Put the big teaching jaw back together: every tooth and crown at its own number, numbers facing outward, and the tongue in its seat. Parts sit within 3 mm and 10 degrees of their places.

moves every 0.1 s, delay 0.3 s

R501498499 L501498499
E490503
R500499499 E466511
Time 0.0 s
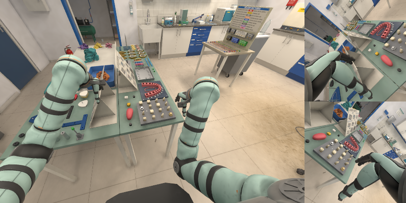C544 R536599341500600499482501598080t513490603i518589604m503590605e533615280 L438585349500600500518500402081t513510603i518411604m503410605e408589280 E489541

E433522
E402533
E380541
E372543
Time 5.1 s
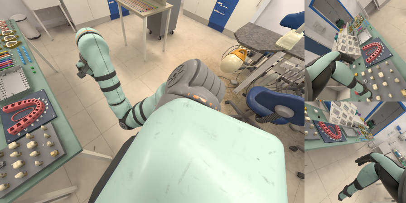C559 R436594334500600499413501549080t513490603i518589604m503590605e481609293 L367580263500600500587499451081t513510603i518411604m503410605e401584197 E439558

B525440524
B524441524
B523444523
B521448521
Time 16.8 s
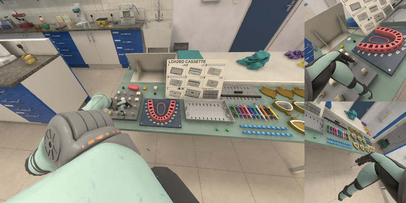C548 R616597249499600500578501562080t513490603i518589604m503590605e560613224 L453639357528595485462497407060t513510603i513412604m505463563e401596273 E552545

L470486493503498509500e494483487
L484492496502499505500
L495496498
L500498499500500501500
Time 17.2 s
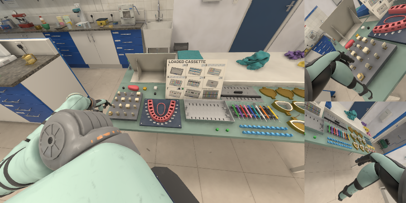C548 R616597249499600500578501562080t513490603i518589604m503590605e560613224 L420630353505600498472500404060t513510603i513412604m505463563e394584260 E552545

hold
L501498499
hold
hold
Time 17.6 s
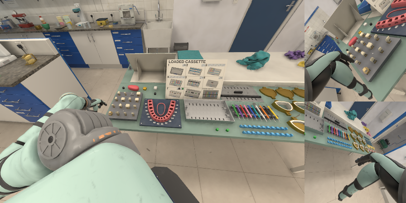C548 R616598249499600500578501562080t513490603i518589604m503590605e560613224 L415628352500600500472500404060t513510603i513412604m505463563e394582258 E552545

L501498499
L502497498
hold
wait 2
L500500501500499500500t500499500i500501500e502505501
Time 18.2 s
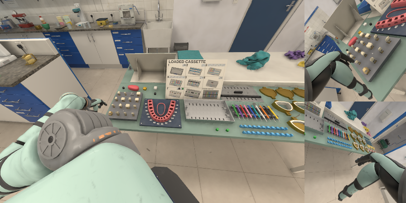C548 R616597249499600500578501562080t513490603i518589604m503590605e560613224 L416628352500600500472500404060t513510603i513412604m505463563e394581258 E552545

L500502503t500494501i500507501e505512502
L501505504500499500500t500488501i500512501e506514503
L501507505500498500500t500485501i500510500e507515504
L500507505500497500500t500487500e507514505
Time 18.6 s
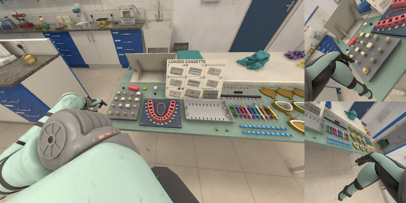C548 R616598249499600500578501562080t513490603i518589604m503590605e560613224 L416628352500600500473500404059t513510603i513414605m505463563e394582258 E552545

L501506505500497500500t500488500i500506499
L501507505500497500500t500487500i500509500
L501507505t500493500i500511500
L501507505500498501500i500504500
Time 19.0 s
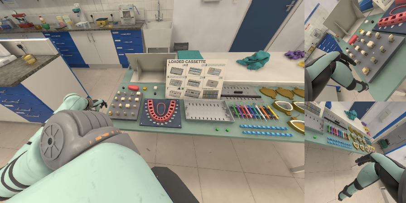C548 R616597249499600500578501562080t513490603i518589604m503590605e560613224 L416632355500600500476500403037t513494605i513427606m505463563e397589260 E552545

L501507506500497501500t500498500i500505500
L501505506501497500500t500498500
L500503507501498500500t500499500i500504500
L500502508500498500500t500494499i500508498m500500498
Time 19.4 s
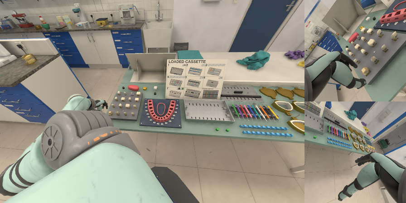C548 R616597249499600500578501562080t513490603i518589604m503590605e560613224 L416636357500600499480499402023t513485605i513436606m505463563e398592263 E552545

L501501509500497500500t500499500i500502500m500501500
L501500509500497500500t500499500i500498500
L501501509500498500500m500500501
L501504508500498500500
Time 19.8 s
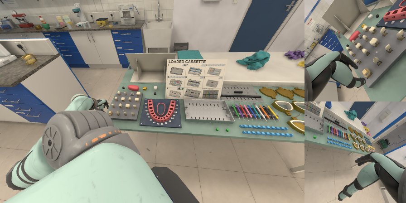C548 R616597249499600500578501562080t513490603i518589604m503590605e560613224 L416638361500600500484500401017t513482604i513442605m505463562e400594266 E552545

L501506506500498500500
L501506503501498500500
L500507501501498501500
L500513500
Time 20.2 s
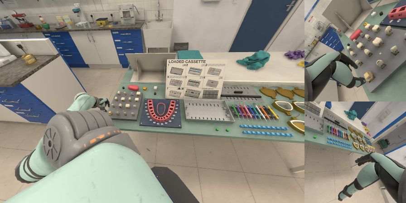C548 R616597249499600500578501562080t513490603i518589604m503590605e560613224 L416639365501600499487500401019t513482604i513439605m505464562e400596270 E552545

L500518499e505506500
L500517499500500500500e503504500
L500512499
L501507499
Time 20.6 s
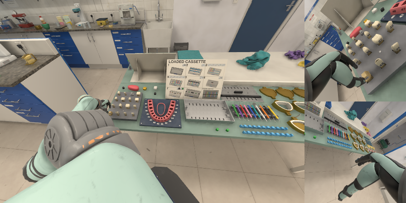C548 R616597249499600500578501562080t513490603i518589604m503590605e560613224 L416645366500600500489500401019t513482604i513439605m505463563e403599271 E552545

L500504499
L500501499
hold
hold
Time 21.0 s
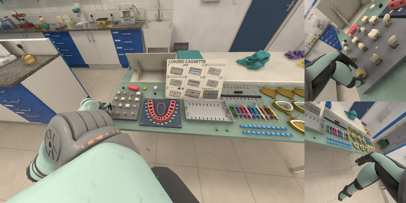C548 R616597249499600500578501562080t513490603i518589604m503590605e560613224 L416651366500600500489500401019t513482604i513439605m505463563e404601271 E552545

Lt500495500i500505500
hold
Lt500495500i500505500
Lt500496500i500505500
Lt500496500i500505500
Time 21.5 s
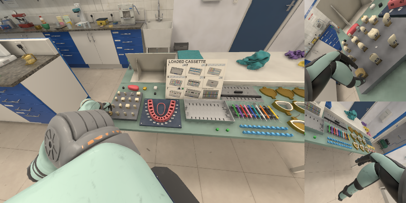C548 R616597249499600500578501562080t513490603i518589604m503590605e560613224 L416651366500600500489500401018t513482604i513439605m505463562e404601271 E552545

Lt500496500i500506500
Lt500495500i500500499
Lt500495500
Lt500497499i501505499
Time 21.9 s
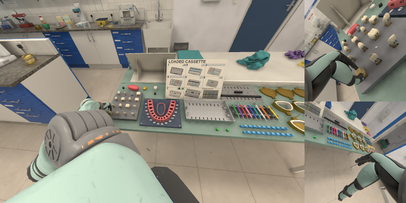C548 R616597249499600500578501562080t513490603i518589604m503590605e560613224 L416651366500600500489500401009t513476605i513446606m506463563e404601271 E552545

Lt500493498i501511498m500500498
Lt501488496i502516496m500500497
Lt501487495
L500497499t501486495i503515495m500500497
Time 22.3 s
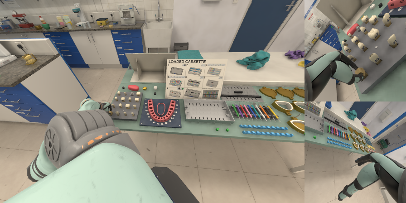C548 R616597249499600500578501562080t513490603i518589604m503590605e560613224 L416651366500600500489500401006t513474605i513447605m506463563e404601271 E552545

L501492498m500500497
L501484499
L501478499m500500497
L503472499500497500500
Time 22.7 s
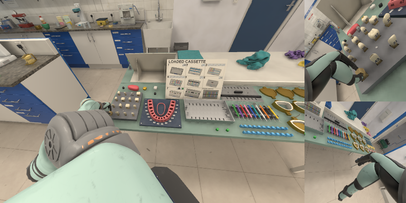C548 R616597249499600500578501562080t513490603i518589604m503590605e560613224 L416651366500600500489500401005t513473604i514449606m506463559e404601271 E552545

L506466499500492500500
L518467500500488500500t502487496m500500498
L535474501500485500500e508510514
L546483501500484500500e517520521
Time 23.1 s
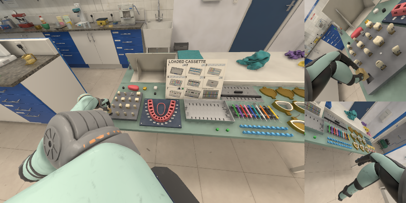C548 R616597249499600500578501562080t513490603i518589604m503590605e560613224 L417640366500600500493500400005t513473604i514449606m506463556e401597271 E552545

L551492501500483500500m500499498
L552498502500483500500
L552498502500483499500
L552498501500484500500
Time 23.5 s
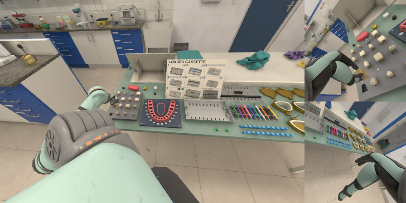C548 R616598249499600500578501562080t513490603i518589604m503590605e561613224 L431632367500600500513500401005t513473604i514449606m506463554e404601276 E552545

L552498501500484500500
L552498501499483500500
L552498501499483500500
L552499501500484500500
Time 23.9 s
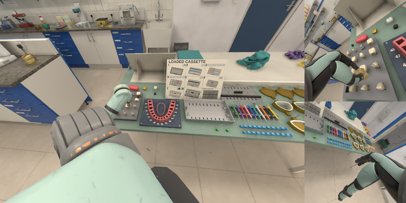C548 R616598249499600500578501562080t513490603i518589604m503590605e560613224 L457631368500600501541501409005t513473604i514449606m506462553e422615289 E552545

L552499501500484500500
L552499500500484500500t503487496e567500508
L552498500500484501500e562494507
L552498501500484501500e560489505
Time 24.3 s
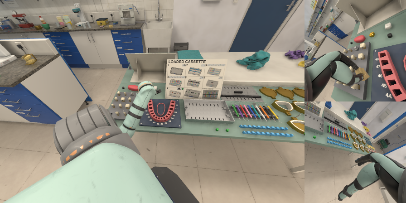C548 R616598249499600500578501562080t513490603i518589604m503590605e560613224 L479631369501600500563500422005t513473604i514449606m506462553e454625297 E552545

L552498500500484500500e557484504
L551499500500484500500e554480503
L551501501501484500500e550476505
L543504501501486499500e535478507
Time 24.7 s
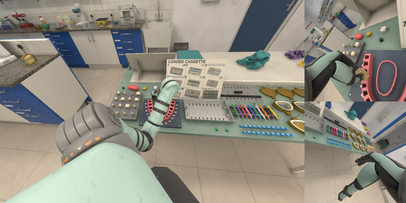C548 R615597249499600500578501562080t513490603i518589604m503590605e560613224 L500631369500600500579500438005t514473604i514449606m506462553e483622300 E552545

L528508500501490499500e519485507
L514508499500494499500e508493505
L504503499e503498503
hold
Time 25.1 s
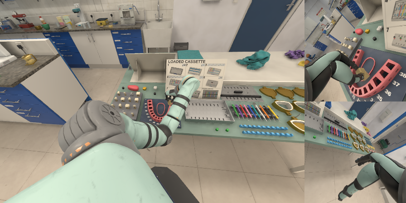C548 R615598249499600500578501562080t513490603i518589604m503590605e559613224 L523633370499600500592501461005t514473604i514449606m506462553e503613302 E552545

hold
hold
hold
hold
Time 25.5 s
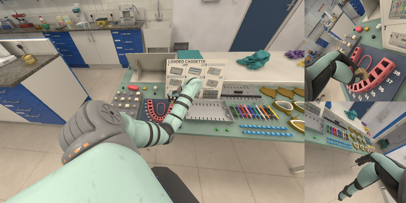C548 R615597248499600500578501562080t513490603i518589604m503590605e559613224 L526635370500600500593500464005t514474604i514449606m506462553e506611303 E552545

L498499500
hold
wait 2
L497507497
L496515496t501488496i501515494
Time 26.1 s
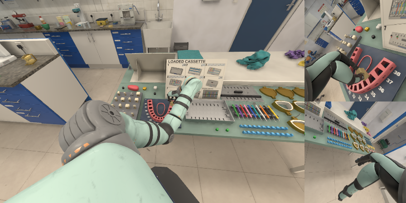C548 R615597248499600500578501562080t513490603i518589604m503590605e559613224 L525635370500600500593500464006t515474604i514449606m506462553e505611303 E552545

L497518497e494505497
L498518498e496503497
L500516499e497502499
L500513499e498501500
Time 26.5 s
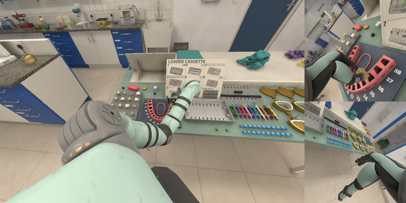C548 R615597248499600500578501562080t513490603i518589604m503590605e559613224 L524640370500600500593500464006t515474604i513449606m506462553e503613302 E552545

L499510499e498501500
L500508499
L500505499
L500502499
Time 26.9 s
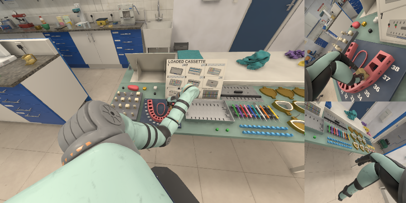C548 R615598248499600500578501562080t513490603i518589604m503590605e559613224 L524647369500600500593500464006t514474604i513450605m506462552e502614301 E552545

hold
hold
hold
L499499499500500500500t501490498i502511497
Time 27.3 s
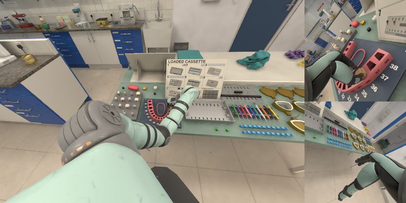C548 R615598248499600500578501562080t513490603i518589604m503590605e559613224 L524649370500600500593500464006t514474604i513450605m506462552e501614301 E552545

Lt500497499i500504499
Lt500501500i500499500
Lt500501500i500498500
Lt500502500i500498500
Lt500502500i500497500
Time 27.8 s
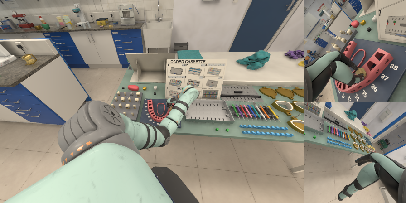C548 R615598249499600500578501562080t513490603i518589604m503590605e559613224 L524649370500600500593500464007t514475605i513450605m506462552e501614302 E552545

Lt500506500i500493500m500500501
L500499499t499507500i499492500m500500502
Lm500502506
Lt499501500i500497500m500501507
L499497499m500501506
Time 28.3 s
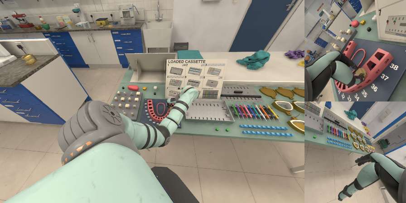C548 R615598248499600500578501562080t513490603i518589604m503590605e559613224 L524650370500600500593500464012t514478605i513446605m506462553e501614302 E552545

L499491499m500500504
L499485499
L499479499m500500502
L498476500500501501500i500499500e503497503
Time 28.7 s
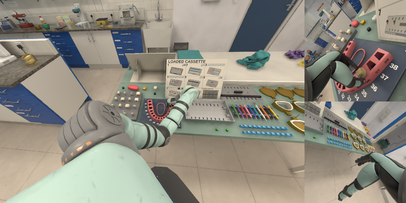C548 R615598248499600500578501562080t513490603i518589604m503590605e559613224 L524649370500600500593500464018t513483605i513440605m506464560e501614301 E552545

L489479505500506501500e493502506
L479485512500511500500e482507507
L470491517500515500500
L464495520500517500500
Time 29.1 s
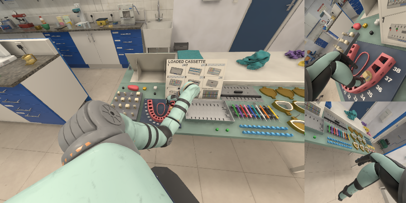C548 R615598248499600500578501562080t513490603i518589604m503590605e559613224 L524641370500600500593500463018t513482605i513440605m506464562e503613301 E552545

L462498520500517500500
L462498520501518500500
L463498521501518500500t500501500e447503517
L463498520500518500500e446498517
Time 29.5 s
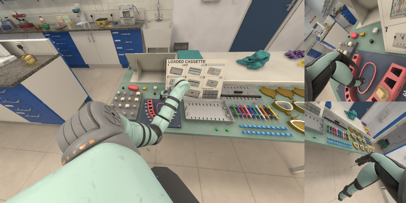C548 R615598248499600500578501562080t513490603i518589604m503590605e559613224 L512637377500600500583500444018t513482605i513439605m506464562e490618306 E552545

L463498520500518500500e446494515
L463498520500517499500e447490513
L463498520500517499500e447485511
L463498520500518499500
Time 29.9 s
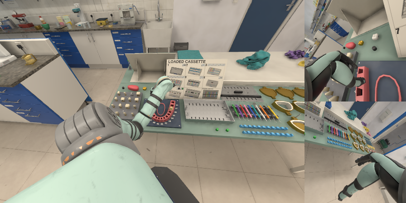C548 R615598249499600500578501562080t513490603i518589604m503590605e559613224 L498637385499600501567501426019t513482605i513439605m506464562e468619312 E552545

L463498520500518499500
L462498521501517500500
L462498521501517500500
L462498520500517499500
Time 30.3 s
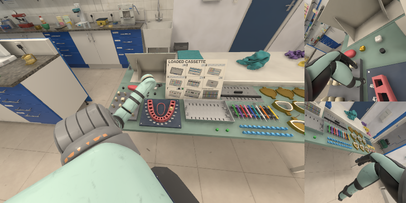C548 R615598249499600500578501562080t513490603i518589604m503590605e560613224 L479638396500600500541500409019t513483605i513439605m506464562e444613317 E552545

L463499520500518499500
L464502519501517499500
L470508516501515499500
L478513511501512499500
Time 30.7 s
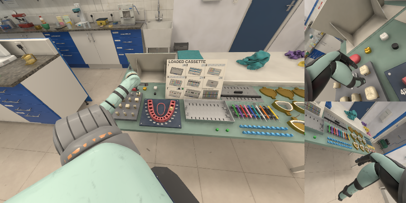C548 R616598249499600500578501562080t513490603i518589604m503590605e560613223 L463638406499600500515500401019t513483605i513439605m506464562e428603319 E552545

L488518505500507500500
L496520501
L500517499
L500513498501499500500
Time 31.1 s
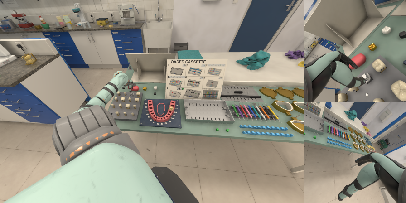C548 R616598249499600500578501562080t513490603i518589604m503590605e560613223 L450642413500600500491500400019t513483605i513439605m506464562e422597321 E552545

L500508498
L500504498
hold
hold
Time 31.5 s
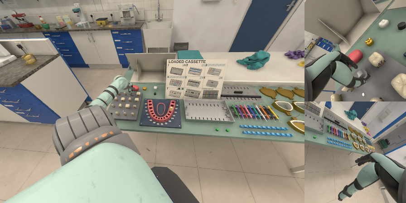C548 R616598248499600500578501562080t513490603i518589604m503590605e560613223 L449649414500600500489500401019t513483605i513439605m506464562e424599320 E552545

L500498499
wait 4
L500497498
hold
hold
hold
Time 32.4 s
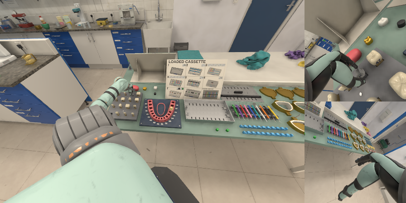C548 R616598248499600500578501562080t513490603i518589604m503590605e560613223 L449652413500600500489500401019t513483605i513439605m506464562e424600320 E552545

Lt500494500i500505500
hold
Li500505500
Lt500495500i500506500
Lt500496500i500505500
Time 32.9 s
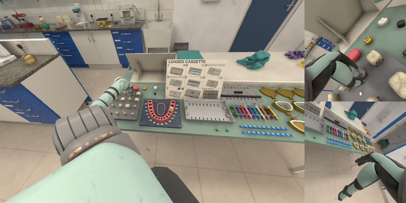C548 R616598248499600500578501562080t513490603i518589604m503590605e560613223 L449651413500600500489500401016t513480605i513441605m506464562e424600320 E552545

Lt500496500i500506500
Lt500495500i501506500
Lt500498499i500503499
Lt500493498i501507498m500500499
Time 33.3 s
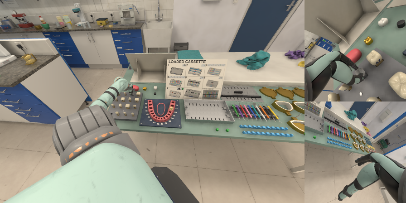C548 R616598249499600500578501562080t513490603i518589604m503590605e560613223 L449651413500600500489500401007t513475605i513447606m506464562e424600320 E552545

Lt501488496i502512495m500500497
Lt501486495i502514495
Lm500500497
L500496499t501486496i503515495m500500497
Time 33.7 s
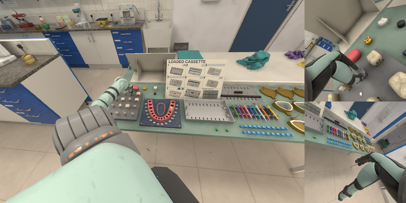C548 R616598249499600500578501562080t513490603i518589604m503590605e560613223 L449651413500600500489500401006t513474605i513448606m506464562e424599320 E552545

L500491499
L500484499m500500497
L500478499
L501474498500503500500
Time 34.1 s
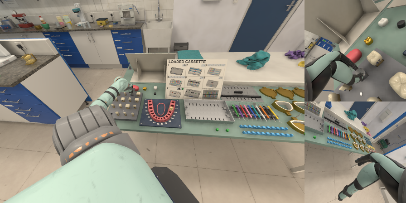C548 R616598248499600500578501562080t513490603i518589604m503590605e560613223 L449651413500600500489500401005t513473604i514449606m506464558e424599320 E552545

L502474497500509500500m500500498
L505474494500514500500
L509474490500516499500
L514478485499518499500i501514495m500499498
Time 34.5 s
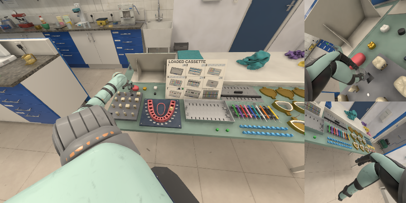C548 R616598248499600500578501562080t513490603i518589604m503590605e560613223 L450641413500600501485500401004t513473604i515449606m506464556e421597321 E552545

L518485480499519500500
L521491478500518500500
L522495477500518500500
L522498476500519500500
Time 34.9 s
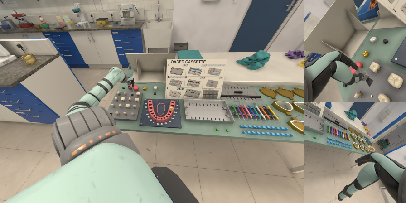C548 R616598248499600500578501562080t513490603i518589604m503590605e560613223 L455632408500600500461500408005t513473604i514449606m506463554e416591320 E552545

L523498476499519499500
L523499476499518499500t503486496e501505497
L523499476500518499500
L523498476500519500500
